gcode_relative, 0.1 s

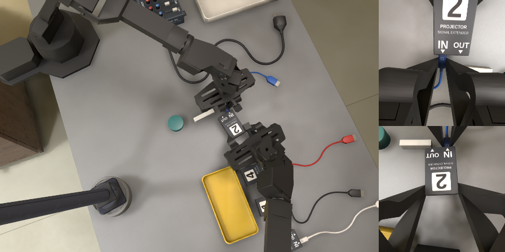R 365 -17 32, -2 57 -82, 100 5 1, 44. L 373 67 34, 3 -13 -99, -100 -1 -3, 10. Camera 153 -141 920, 12 22 -97, 88 -48 0

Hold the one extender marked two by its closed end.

T1 G91 G1 X-0.1 Y-0.1 Z-4.5 A0.0 B0.0 C0.0 S34.1
T2 G91 G1 X-0.1 Y-0.1 Z-4.5 A0.0 B0.0 C0.0 S4.7
